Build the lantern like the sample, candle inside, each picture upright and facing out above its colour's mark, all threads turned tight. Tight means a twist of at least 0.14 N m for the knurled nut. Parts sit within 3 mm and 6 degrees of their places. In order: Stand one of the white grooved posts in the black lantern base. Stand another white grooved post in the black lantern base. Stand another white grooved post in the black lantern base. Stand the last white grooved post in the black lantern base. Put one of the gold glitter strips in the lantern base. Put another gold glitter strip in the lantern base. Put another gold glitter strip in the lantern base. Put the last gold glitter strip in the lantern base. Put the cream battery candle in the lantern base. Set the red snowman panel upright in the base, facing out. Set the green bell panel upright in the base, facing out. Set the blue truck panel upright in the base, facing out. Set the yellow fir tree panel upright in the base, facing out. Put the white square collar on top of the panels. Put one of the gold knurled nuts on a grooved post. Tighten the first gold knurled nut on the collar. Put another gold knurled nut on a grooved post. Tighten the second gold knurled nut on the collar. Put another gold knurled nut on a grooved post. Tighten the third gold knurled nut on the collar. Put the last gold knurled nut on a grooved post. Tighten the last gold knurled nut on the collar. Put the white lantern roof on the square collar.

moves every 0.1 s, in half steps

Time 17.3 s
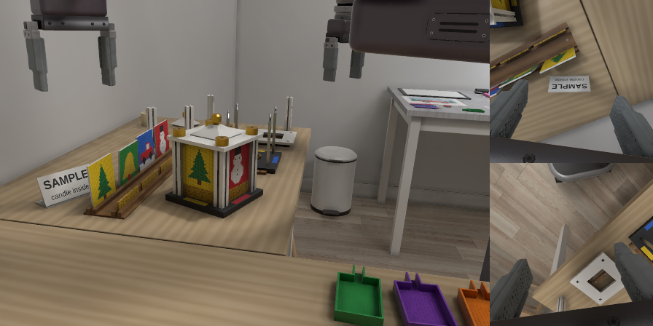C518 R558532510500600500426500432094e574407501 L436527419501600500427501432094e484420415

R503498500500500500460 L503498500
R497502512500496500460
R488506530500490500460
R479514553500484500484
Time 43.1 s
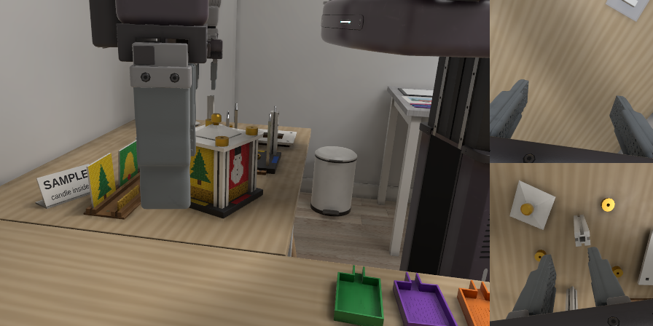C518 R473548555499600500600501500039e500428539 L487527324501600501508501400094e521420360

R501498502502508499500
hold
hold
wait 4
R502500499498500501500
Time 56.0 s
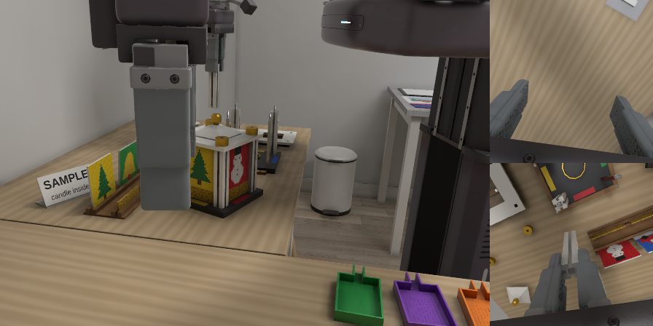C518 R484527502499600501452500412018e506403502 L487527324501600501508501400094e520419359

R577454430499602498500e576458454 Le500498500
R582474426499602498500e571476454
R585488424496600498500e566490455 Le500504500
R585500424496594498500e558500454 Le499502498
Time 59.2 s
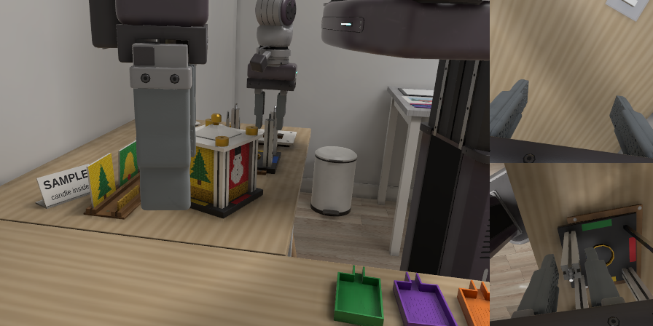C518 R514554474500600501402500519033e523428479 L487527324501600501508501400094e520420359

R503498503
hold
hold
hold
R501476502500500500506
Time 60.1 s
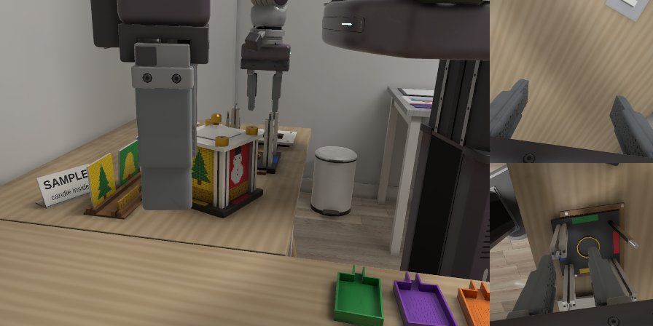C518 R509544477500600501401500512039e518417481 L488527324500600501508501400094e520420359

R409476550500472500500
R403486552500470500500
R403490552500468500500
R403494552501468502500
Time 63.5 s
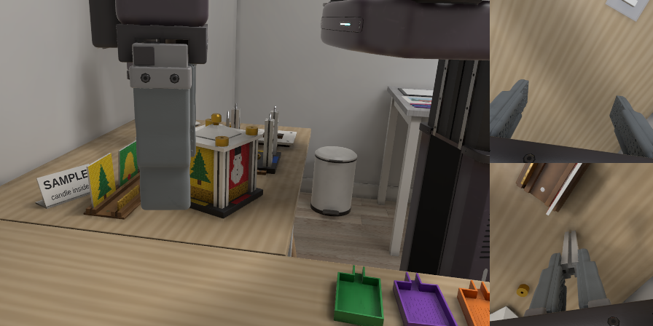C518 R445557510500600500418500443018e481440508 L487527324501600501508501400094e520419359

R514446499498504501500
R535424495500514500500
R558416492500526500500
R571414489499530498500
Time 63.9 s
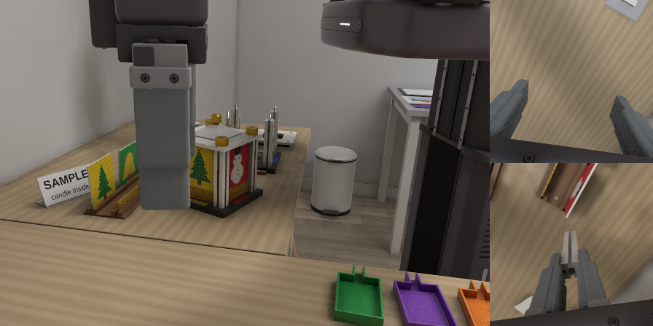C518 R453541509499600500411499454018e488426507 L487527324501600501508501400094e520419359

R575414488499532498500
R577416487500532497500
R579420483500534497500
R580432469500536497500
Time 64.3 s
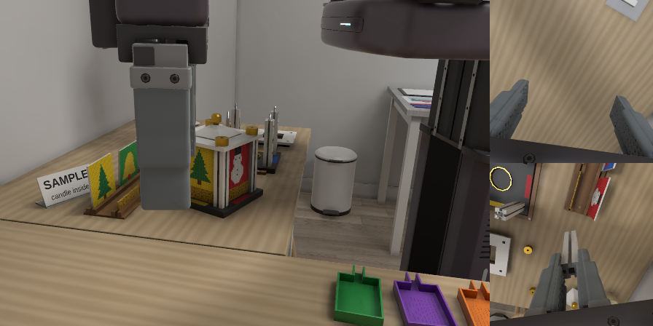C518 R468524505499600501403499476018e501408504 L487527324501600501508501400094e520419359

R583446454499538498500
R581470435499538498500
R575492421499538498500
R566512416499534498500
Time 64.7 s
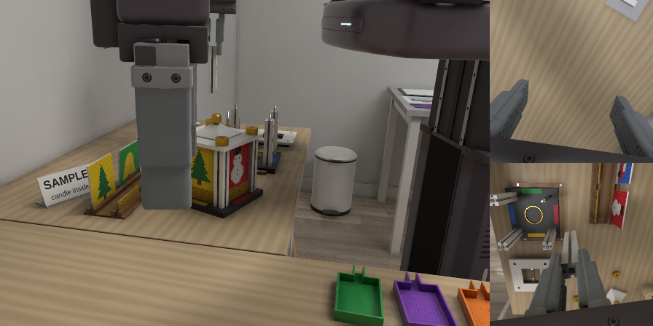C518 R484519491499600501400499503018e513399496 L487527324501600501508501400094e520420359

R557520418499530498500
R544518437499522498500
R530510458497516500500
R518504481
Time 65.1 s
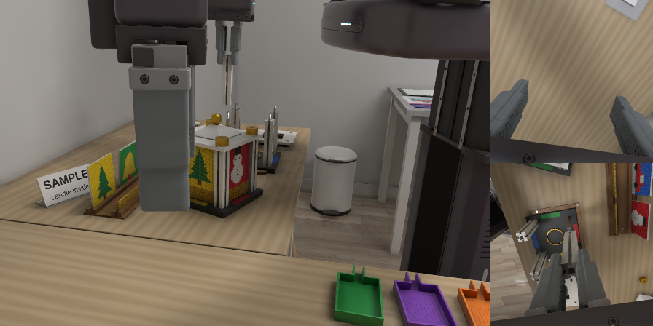C518 R492523478500600501402500518018e514399487 L487527324501600501508501400094e520419359

hold
hold
R501500502
R501502502
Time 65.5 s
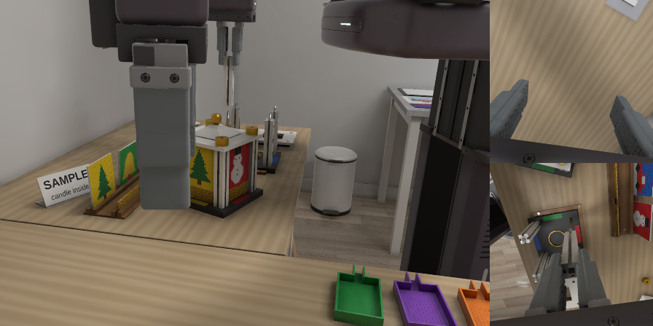C518 R492523478500600501402500518018e514399486 L487527324501600501508501400094e520419359

R501508502
R501516502
R501522502
R501524502
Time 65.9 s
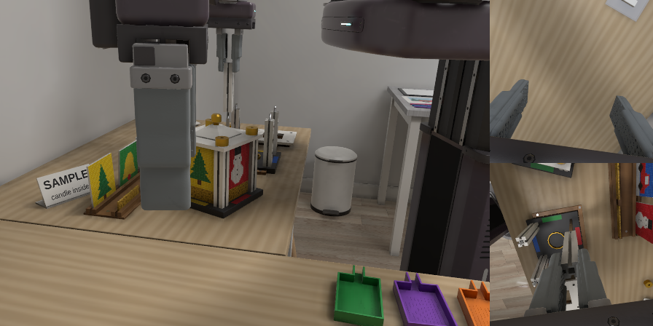C518 R492527478500600501402500518018e512402485 L487527324501600501508501400094e520419359

R503526503
R503528503
R501538502
R503552503
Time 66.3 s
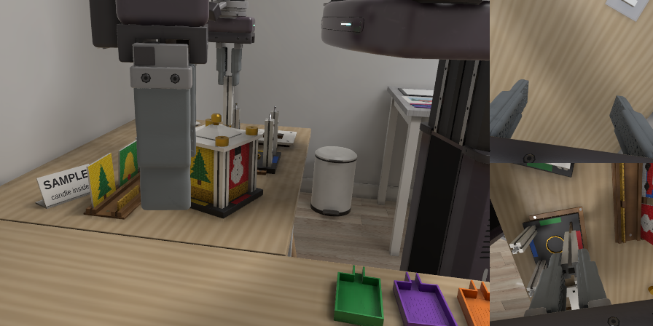C518 R492534478500600501402500518018e506407483 L487527324501600501508501400094e520419359

R501566502e463560486 Le499502498
R500572503e478570492 Le497502500
R501568502
R503556503
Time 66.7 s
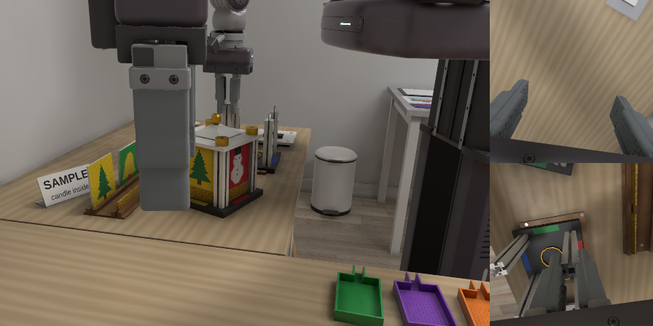C518 R492549478500600501402500518018e501421481 L487527324501600501508501400094e520419359

R504542502
R503526503
R501512502
hold
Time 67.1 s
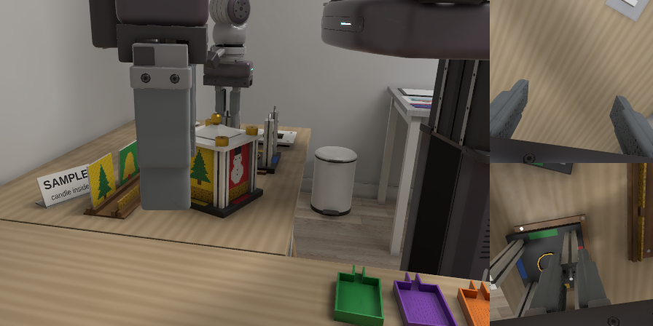C518 R492554478500600501402500518018e501427481 L487527324501600501508501400094e520419359

hold
R503500503500500500515
hold
hold
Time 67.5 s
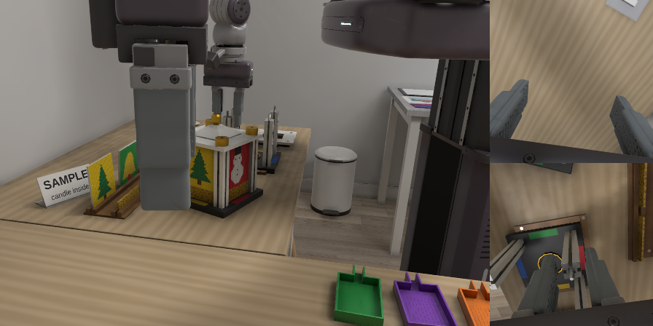C518 R492554478500600501402500518033e501428481 L487527324501600501508501400094e520419359

hold
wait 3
R503476500
R499454498
R483450483e482452484 Le500500500
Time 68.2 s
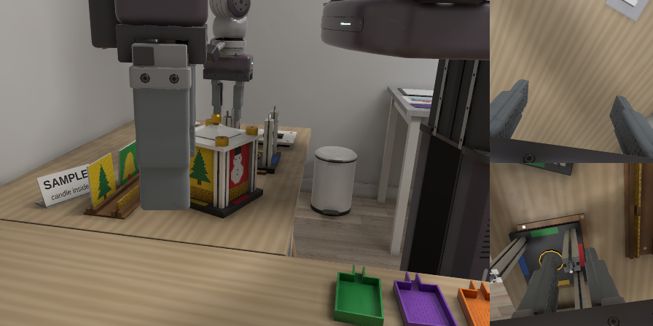C518 R491550478500600501402500518033e502423481 L487527324501600501508501400094e520419359

R468456467
R452470449
R437486435
R431506430
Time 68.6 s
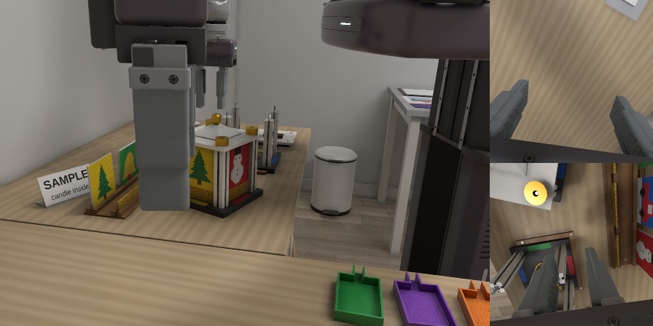C518 R481544468500600501402500518033e500419476 L487527324501600501508501400094e520419359

R430524428498502501500
R433542433
R437554438
R442562441
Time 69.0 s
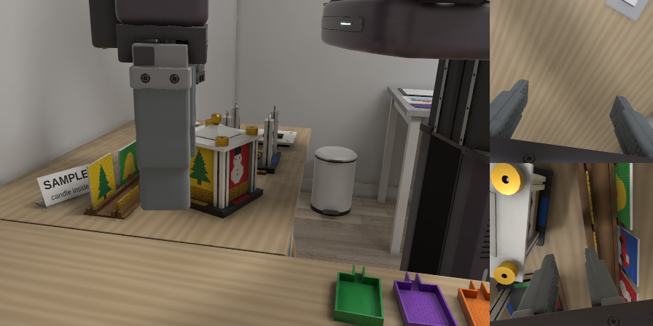C518 R467552453501600501402500519033e495432468 L487527324501600501508501400094e520419359

R446566446
R456554458
R470538473497500503500
R483520485
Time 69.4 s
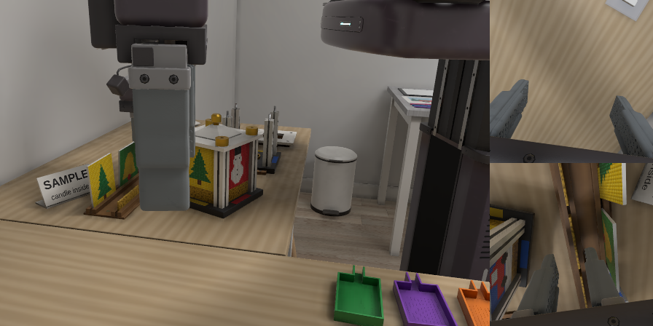C518 R458562444501600501402500519033e491447463 L487527324501600501508501400094e520419359

hold
hold
hold
hold
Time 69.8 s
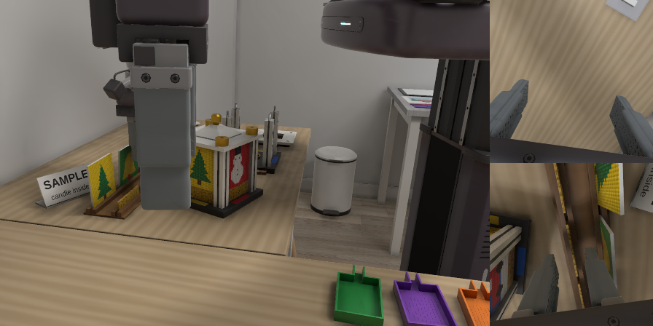C518 R457564443500600500402500519033e491449463 L487527324501600501508501400094e520419359

R501512502500500500484
R502528499501500502500
R502540499
R500542500
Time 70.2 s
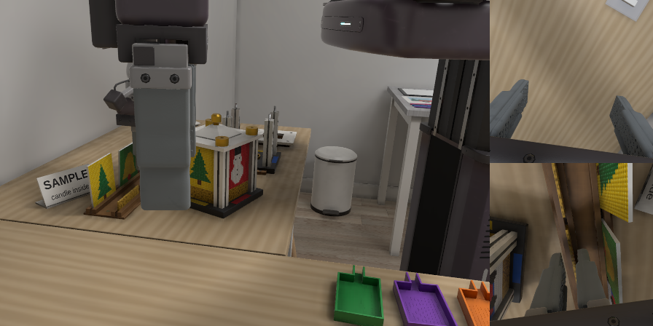C518 R457569442499600501402499519017e490453462 L487527324501600501508501400094e520419359

R501532502
R501520502
R503508503
hold
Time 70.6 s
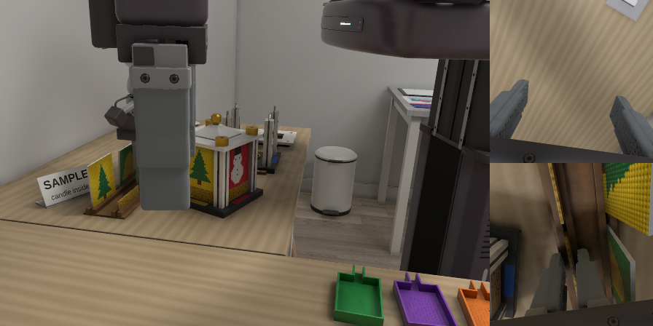C518 R456575442499600501402499519017e490459462 L487527324501600501508501400094e520419359

hold
hold
R501498502500500500484
hold
hold
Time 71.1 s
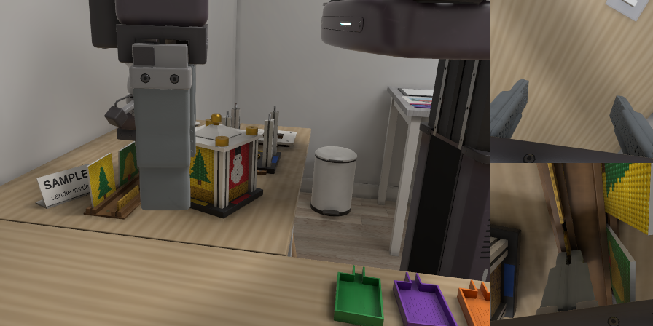C518 R456575443499600501402499519002e490458462 L487527324501600501508501400094e520419359

hold
hold
hold
R503472503
R506444508
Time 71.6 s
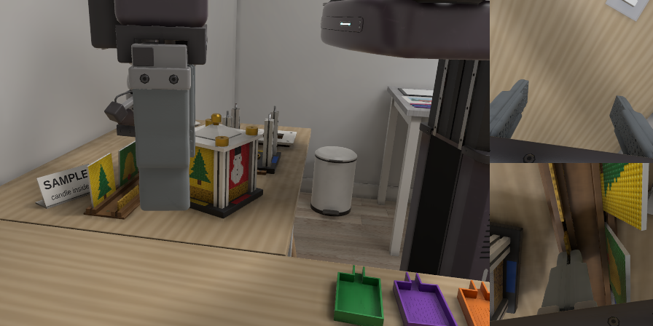C518 R456571443499600501402499519002e490457462 L487527324501600501508501400094e520419359

R524424530
R541420554
R552420571
R554426577
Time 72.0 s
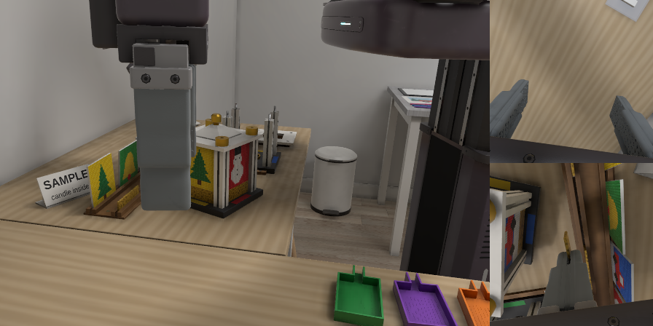C518 R465555454498600500402498519002e493437467 L487527324501600501508501400094e520419359

R555428579
R557430577
R563434578
R568440579500500497500
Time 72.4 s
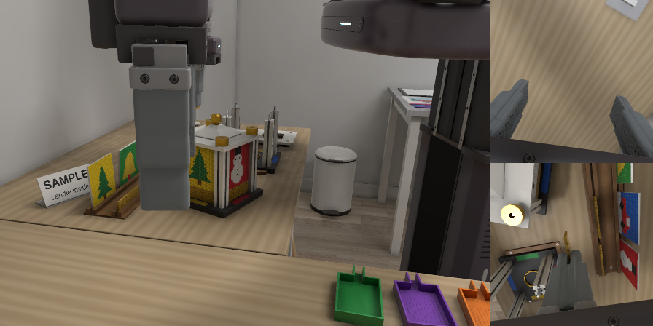C518 R477541469499600500402498519002e499419477 L487527324501600501508501400094e520419359

R579458575
R588476568
R590490548
R587496528502498499500
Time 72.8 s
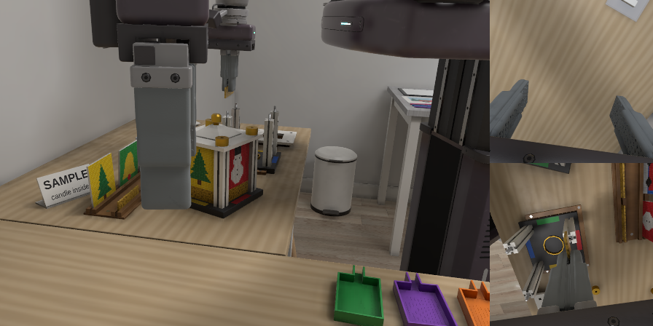C518 R494536481499600500402499518002e506410485 L487527324501600501508501400094e520419359

R583504518e548502505 Le499502498
R585520514e569520509 Le500500500
R588532514502500499500e576534508 Le498500501
R574534512e557534508 Le498500501
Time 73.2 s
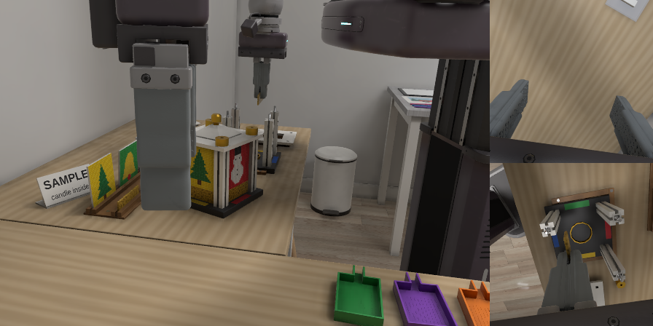C518 R511541483499600501402499517002e519413486 L488527324501600501508501400094e520419359

R552528510e535528505 Le500500500
R528516506e514516502
Re502506499
hold
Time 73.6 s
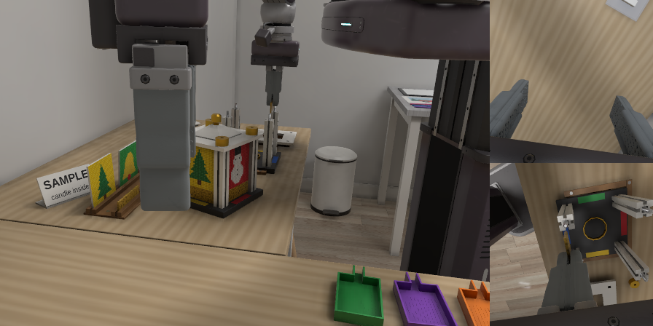C518 R516544483500600501402500518002e524417487 L487527324501600501508501400094e520420359

R503500503
hold
hold
R501502502509502498500
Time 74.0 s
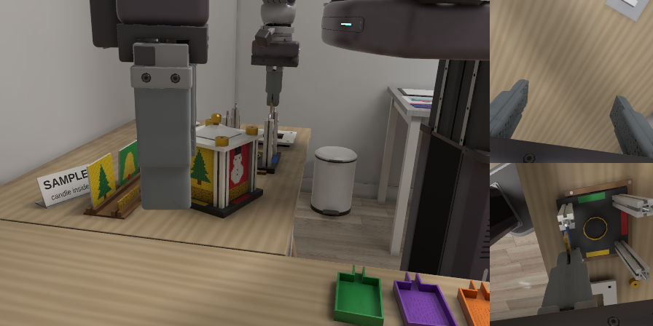C518 R516544483500600501402500518002e524417487 L487527324501600501508501400094e520420359

R500508500516502497500
R501508502513502497500
R503506503e506510498 Le500500500
R503504503
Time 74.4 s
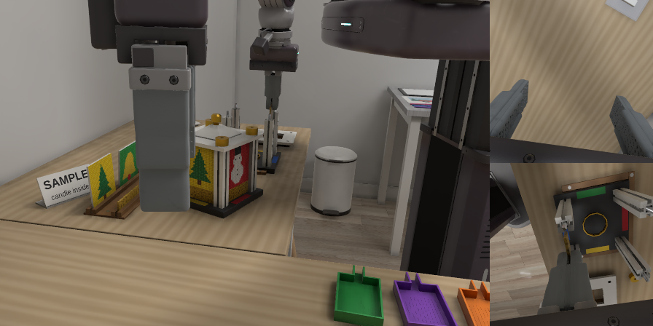C518 R516546483502600509402501519002e526419485 L487527324501600501508501400094e520420359

R503506503
R501506502
R501506502500498500500
R502502499498498501500
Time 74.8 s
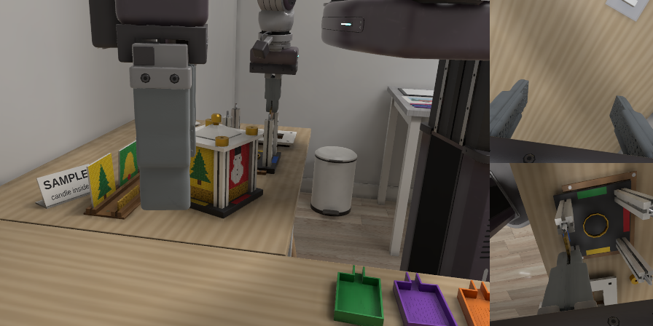C518 R516547483502600509402501518002e526421485 L487527324501600501508501400094e520420359

R502502499496500501500
R500502500493500501500
R500502503491500502500
R503502503491502502500
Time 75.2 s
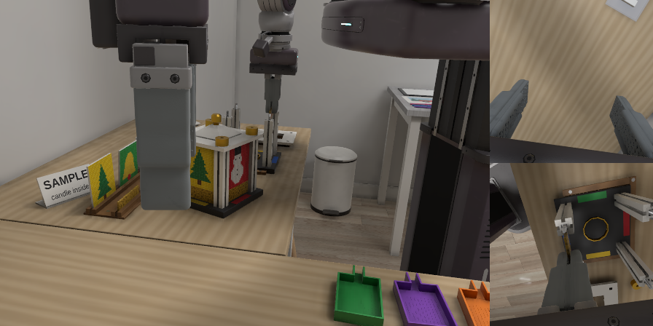C518 R516548483501600504402500519002e524421485 L487527324501600501508501400094e520420359

R503502503494502502500
R503502503496500501500
R503502503496500501500
hold
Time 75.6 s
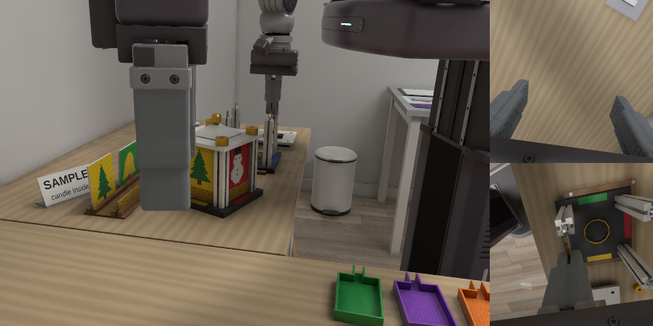C518 R516548483501600500402500519002e523421487 L487527324501600501508501400094e520420359

hold
hold
R503490503
R503482503
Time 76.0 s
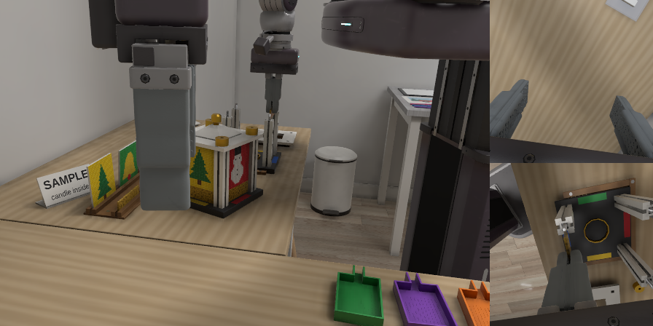C518 R516547483500600500402500519002e524421487 L487527324501600501508501400094e520420359

R503480503
R501484502
R501490502
hold
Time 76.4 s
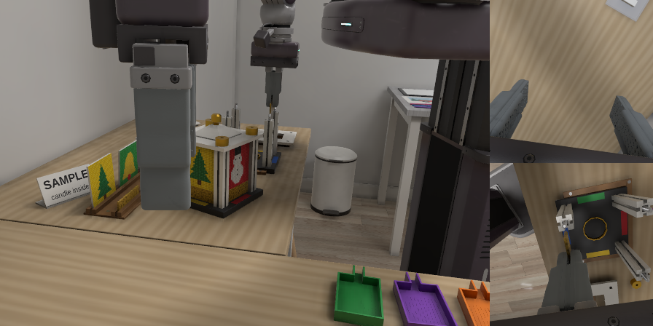C518 R516544483500600500402500520002e524417487 L487527324501600501508501400094e520420359

hold
hold
R501502502509500498500e519508495 Le502500499
R501504502517500496500
R502502499516500497500
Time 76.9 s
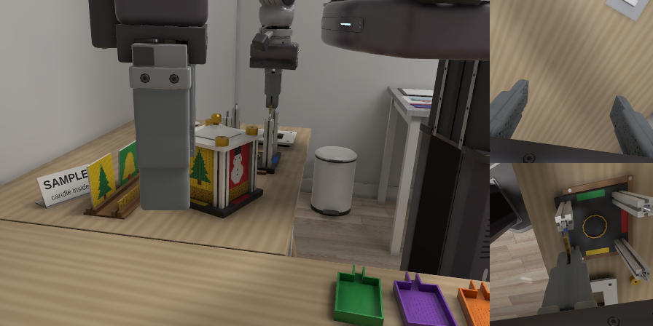C518 R516545483502600506402501520002e527419486 L487527324501600501508501400094e520420359

R501502502
R501504502
R500506503500502500500
R501506502500500500500
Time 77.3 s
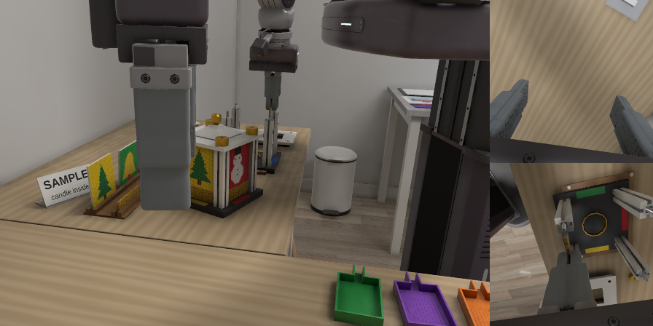C518 R515546483502599510402500520002e528421485 L487527324501600501508501400094e520420359

R504504502500498500500
R503502500
R500502500496500501500
R500502500493500501500
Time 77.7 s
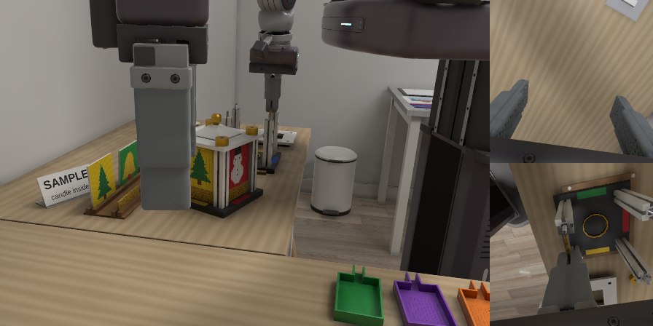C518 R516547483502600509402500519002e527421485 L487527324501600501508501400094e520420359

R501502502491500502500
R503502503491500502500
R503502503494502502500
R503504503496502501500
